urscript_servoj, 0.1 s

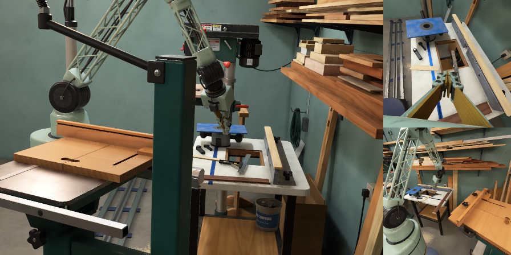R joints 10 30 122 67 37 47, 727 67 192, 25 52 -82, 90 -43 0, 0. Torso joints 149. Camera 612 -2020 684, -2 97 -23, 100 3 4
servoj([0.1777, 0.5297, 2.1357, 1.1675, 0.6529, 0.8153])
rq_move(255)
set_torso([0.149])

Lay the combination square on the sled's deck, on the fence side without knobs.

servoj([0.1760, 0.5393, 2.1320, 1.1725, 0.6518, 0.8059])
